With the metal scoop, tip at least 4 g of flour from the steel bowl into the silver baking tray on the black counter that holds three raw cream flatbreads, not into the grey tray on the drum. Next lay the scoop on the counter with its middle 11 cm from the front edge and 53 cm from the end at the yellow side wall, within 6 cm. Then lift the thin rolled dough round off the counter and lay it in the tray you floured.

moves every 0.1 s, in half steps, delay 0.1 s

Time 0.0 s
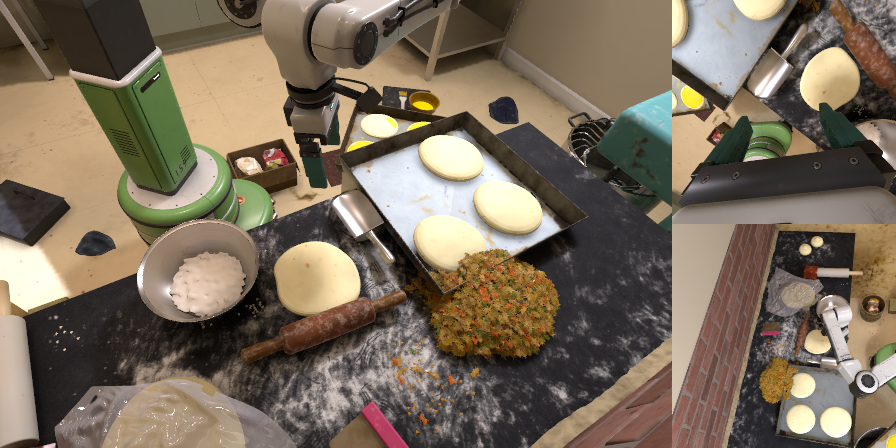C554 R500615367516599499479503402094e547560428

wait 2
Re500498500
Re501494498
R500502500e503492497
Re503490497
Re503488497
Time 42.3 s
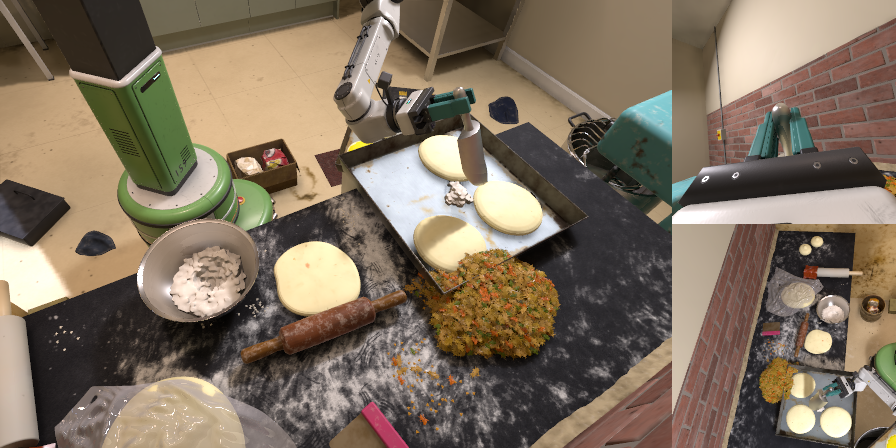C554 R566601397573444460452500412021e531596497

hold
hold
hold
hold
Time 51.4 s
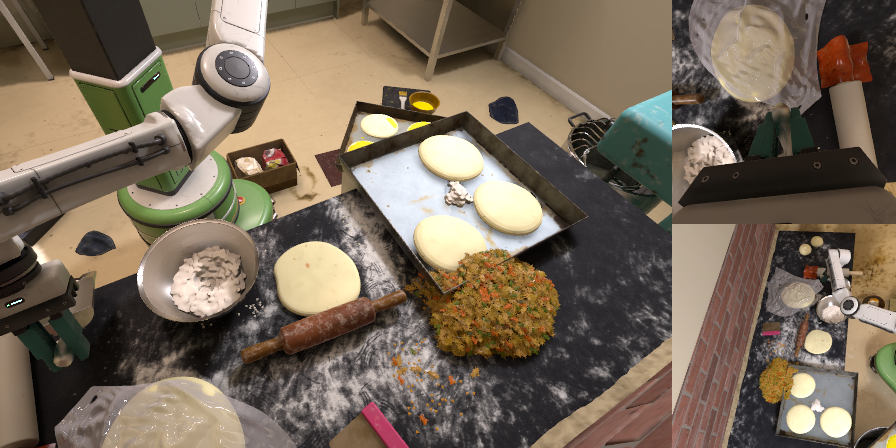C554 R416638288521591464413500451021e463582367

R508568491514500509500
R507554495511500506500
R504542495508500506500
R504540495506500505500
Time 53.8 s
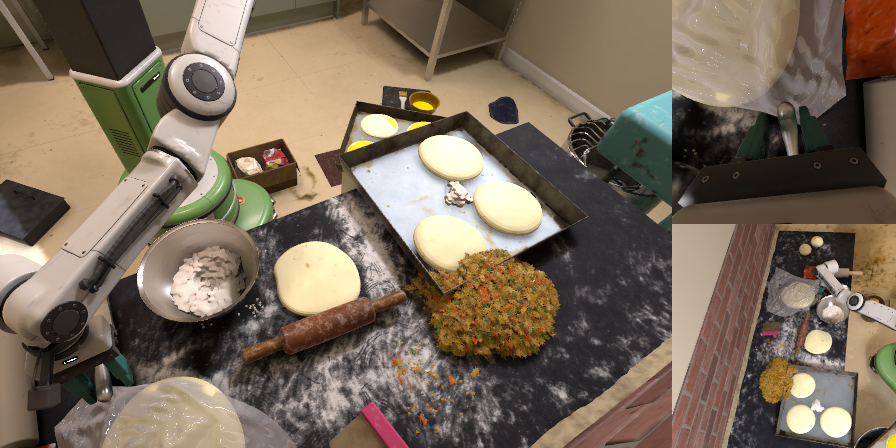C554 R418660285513597477413500451043e452584368

hold
hold
hold
hold
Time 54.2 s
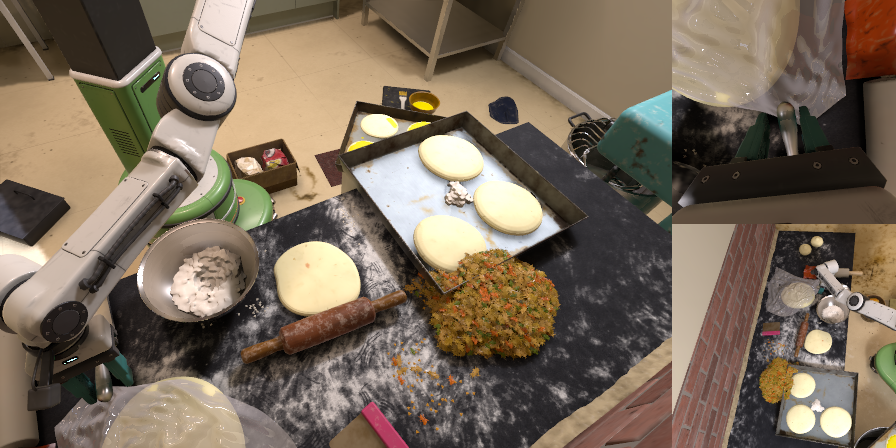C554 R418660285513597477413500451043e452584368

hold
hold
hold
hold
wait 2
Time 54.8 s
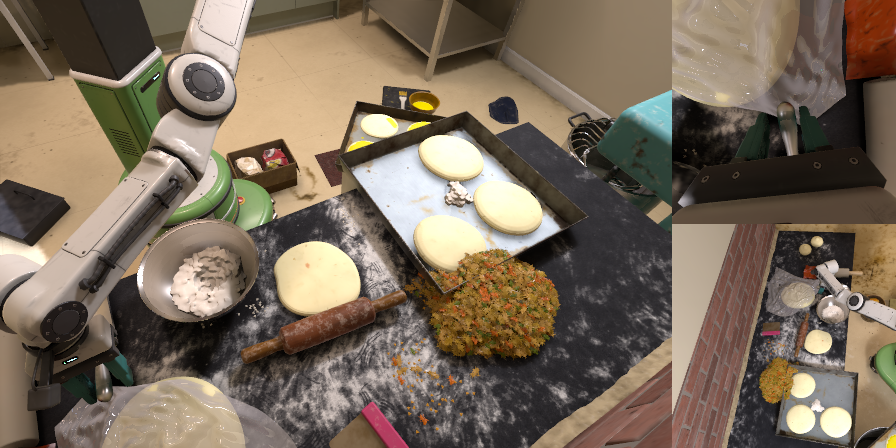C554 R418660285513597477413500451043e452584368

R498474506
R495446512
R506424515494500498500
R522414518489500494500
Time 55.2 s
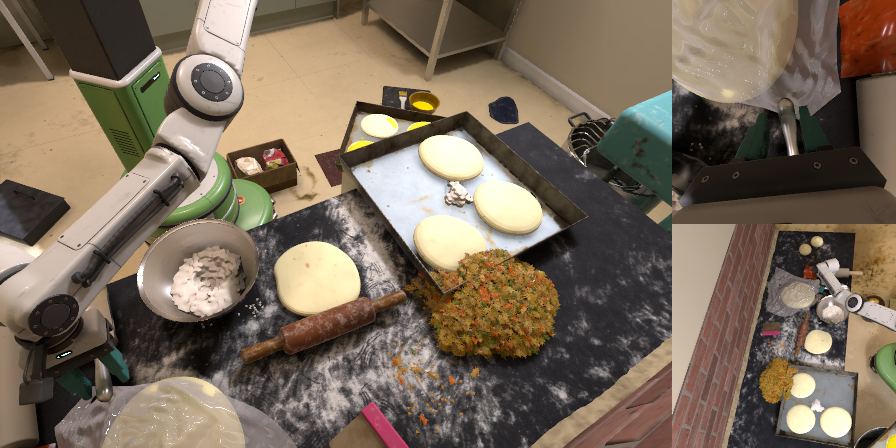C554 R417653287513596477413500451043e459585368

R546410520481500489500
R565414523476502485500
R580430532475504487500e614498519
R588448542476508488500
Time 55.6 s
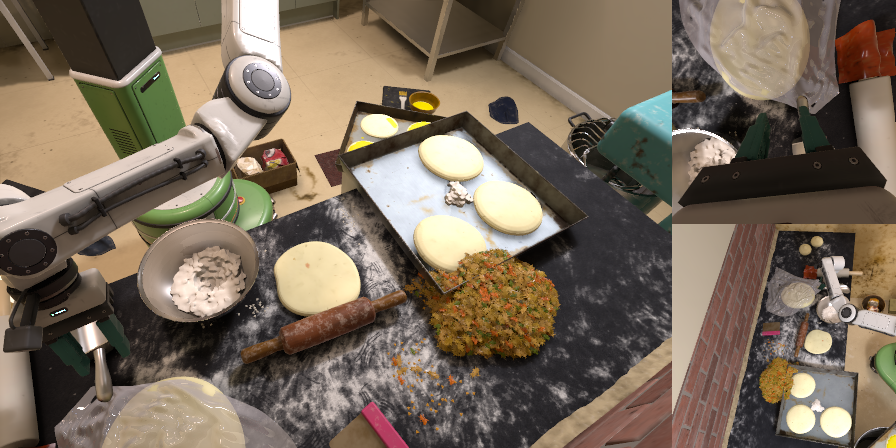C554 R427635291520590462412499452043e481585370

R591468553479512491500
R591484560482514493500
R591494563485514493500
R590498564487514494500
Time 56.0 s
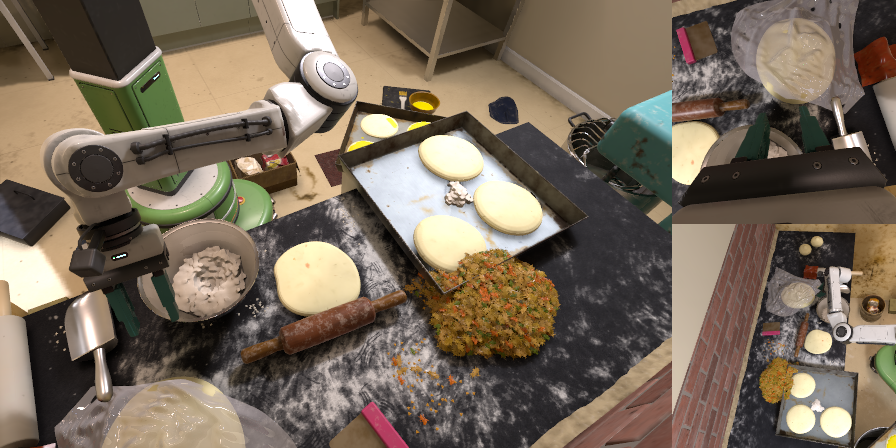C554 R446629303521582447408498460043e506588382

R590498564485516496500
R588498566485516496500
R587498565484516494500
R587496565485516493497
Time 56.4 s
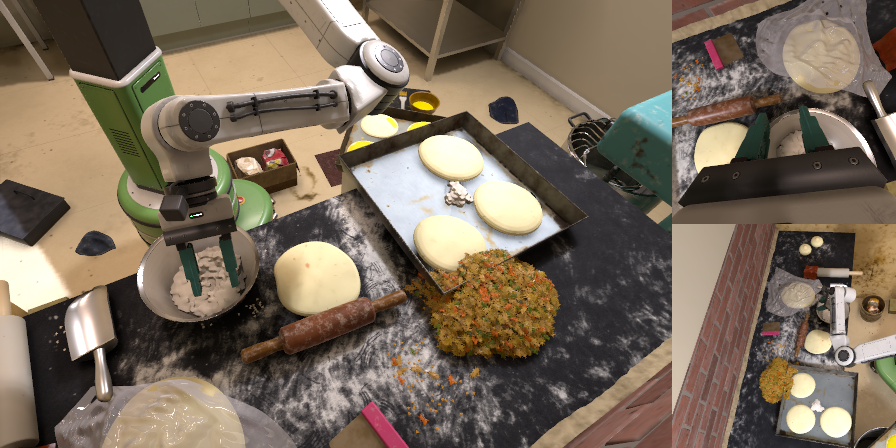C554 R465628317517575436404497471043e527591403

R587496565487514494500
R587498565485514496500
R587502565485516496497
R584510562485516496500
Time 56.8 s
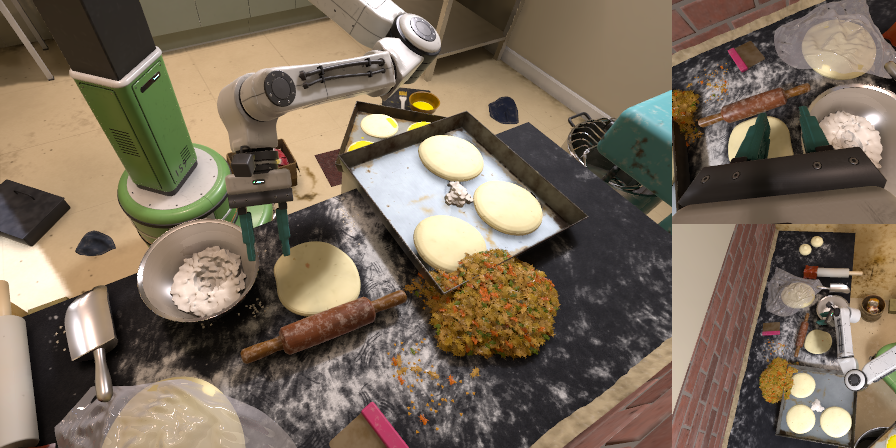C554 R483628330512566426402499482040e542589430

R567536545490512497500
R548562527493508499500
R526578506496504499500
R510580498e483542517
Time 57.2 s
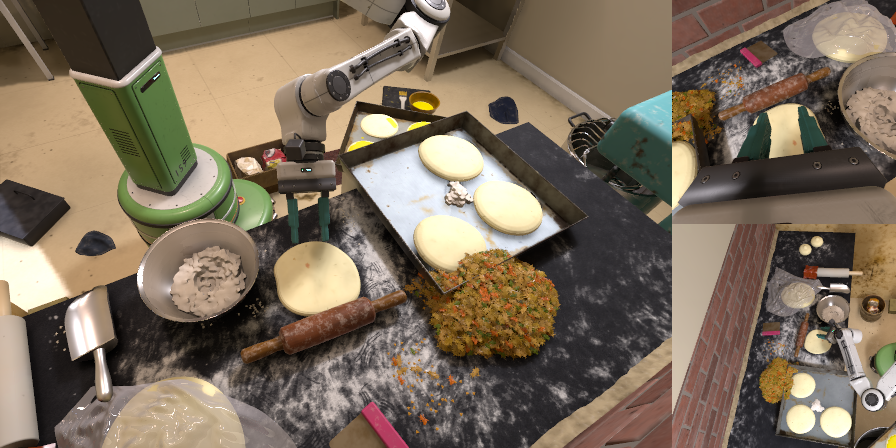C554 R495635338508561421401500490040e546589447

R501566493e482538503
R499544494e486526501
R500522497e493512499
Re498504499
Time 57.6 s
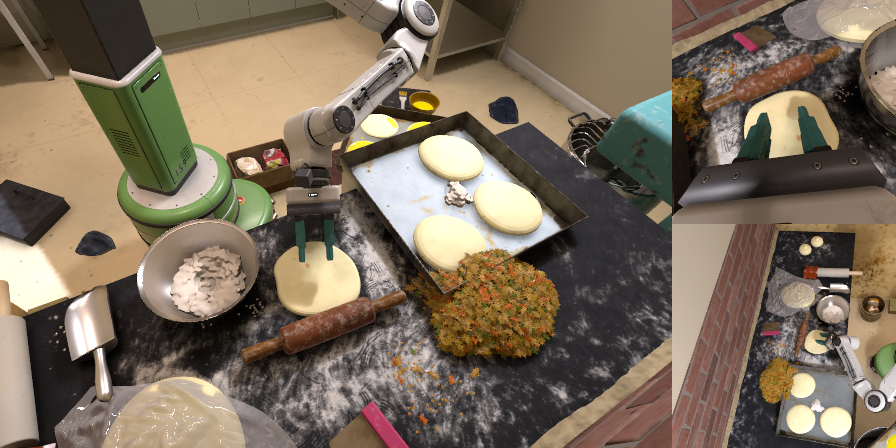C554 R496649337508560420400500491040e542597449

hold
hold
hold
hold
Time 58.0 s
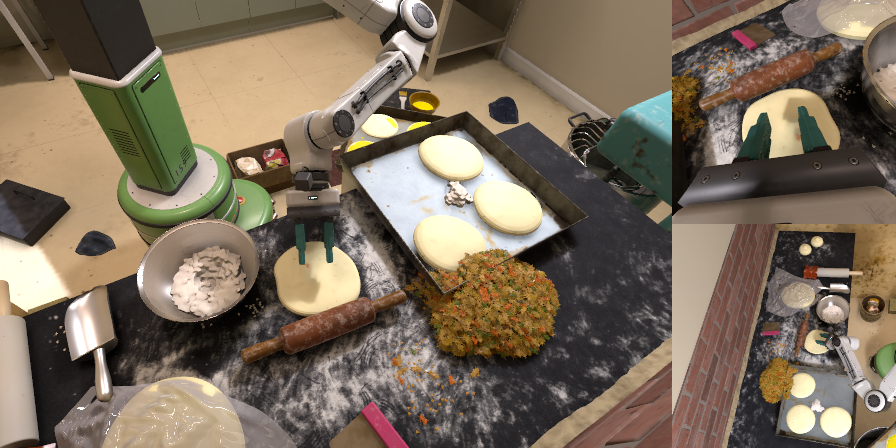C554 R497650337508560420400500490040e542597449

hold
hold
hold
hold
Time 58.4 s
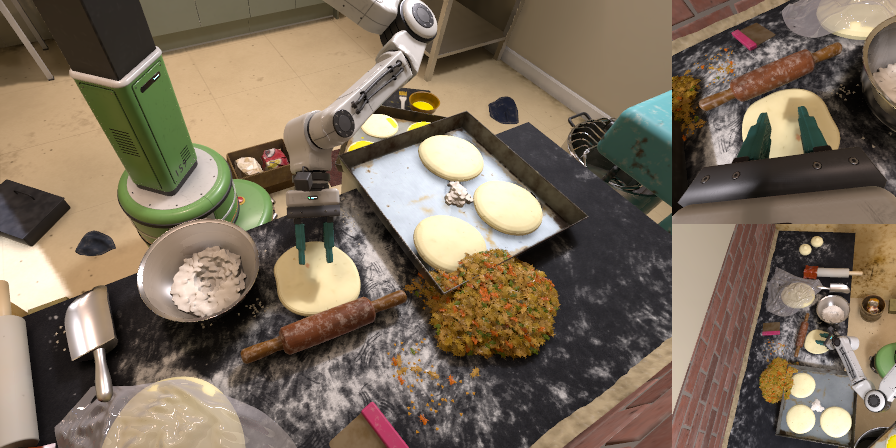C554 R497650337508560420400500490040e542597449

hold
hold
hold
hold
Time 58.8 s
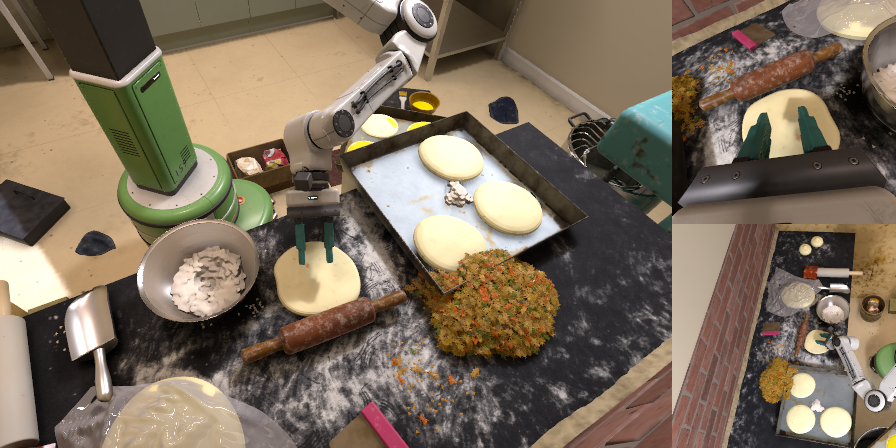C554 R497650337508560420400500490040e542597449

hold
hold
hold
hold
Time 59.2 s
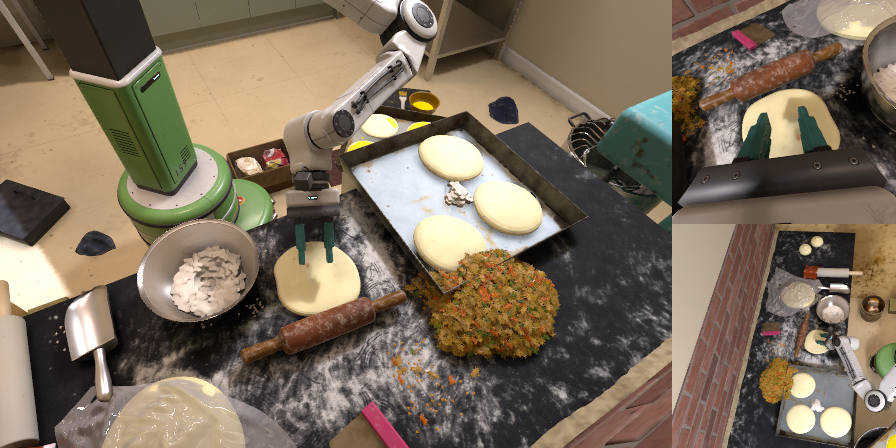C554 R497650337508560420400500490040e542597449

hold
hold
hold
hold
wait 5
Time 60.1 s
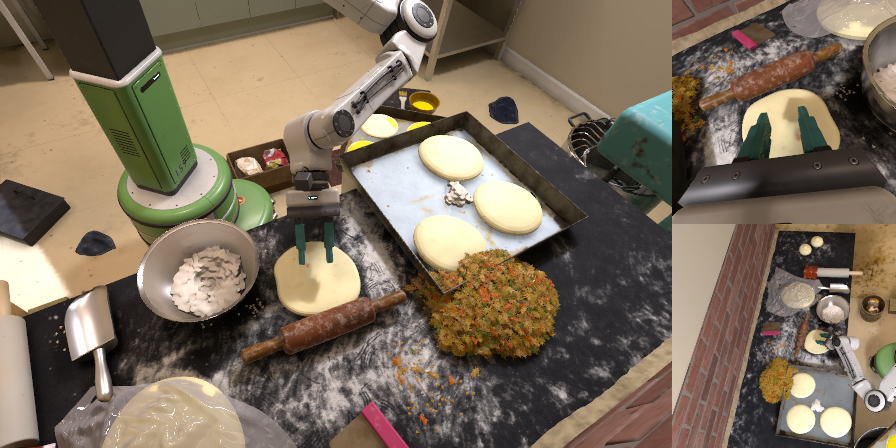C554 R497650337508560420400500490040e542597449

hold
hold
hold
hold
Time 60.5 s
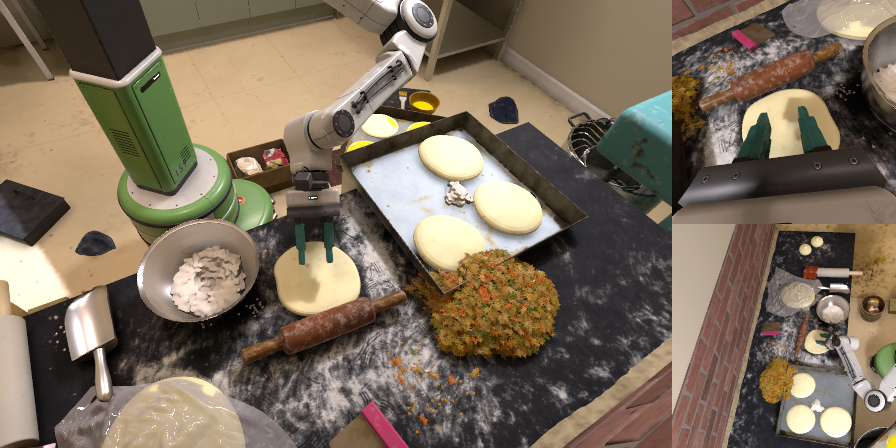C554 R497650337508560420400500490040e542597449

hold
hold
hold
hold
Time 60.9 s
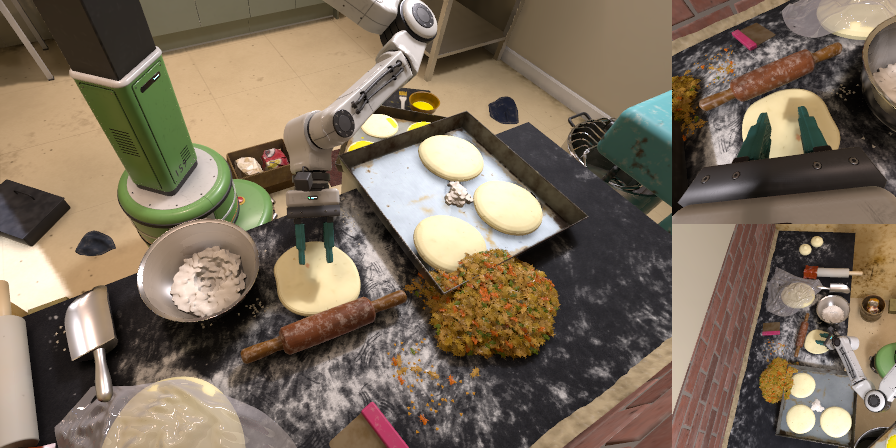C554 R497650337508560420400500490040e542597449

hold
hold
hold
hold
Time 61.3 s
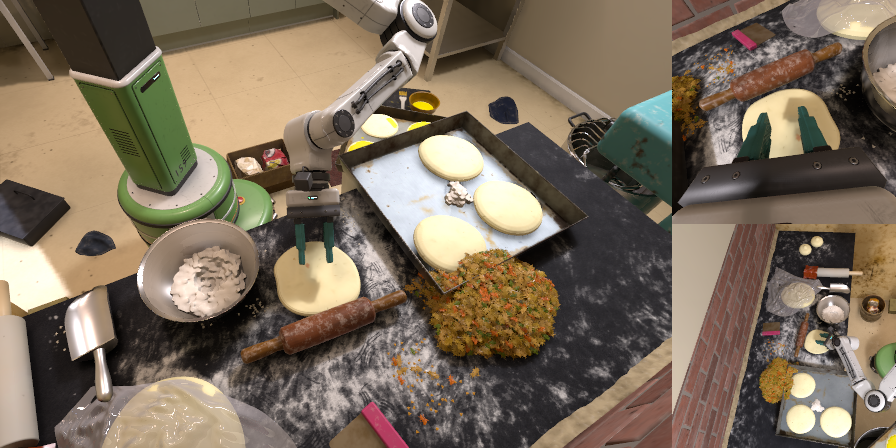C554 R497650337508560420400500490040e542597449

hold
hold
hold
hold
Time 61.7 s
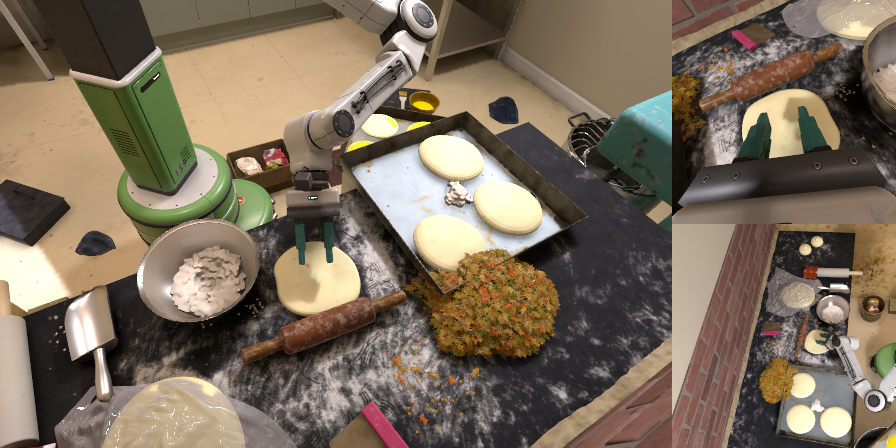C554 R497650337508560420400500490040e542597449

hold
hold
hold
hold
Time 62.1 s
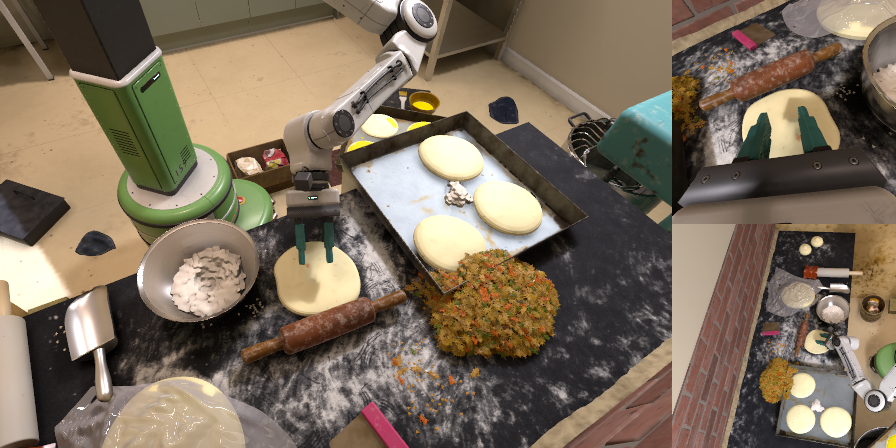C554 R497650337508560420400500490040e542597449

hold
hold
hold
hold
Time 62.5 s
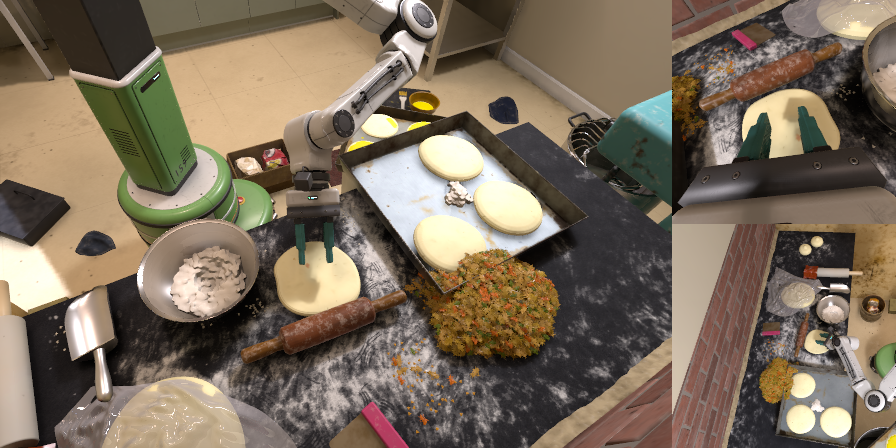C554 R497650337508560420400500490040e542597449

hold
hold
hold
hold
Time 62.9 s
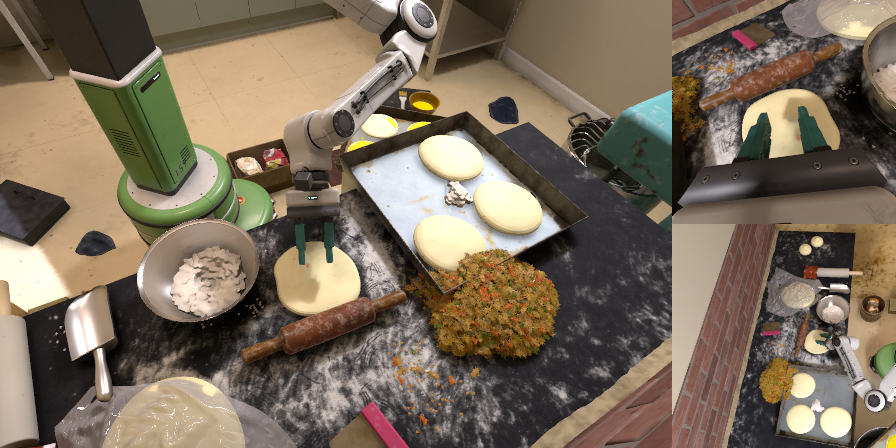C554 R497650337508560420400500490040e542597449

hold
hold
hold
hold
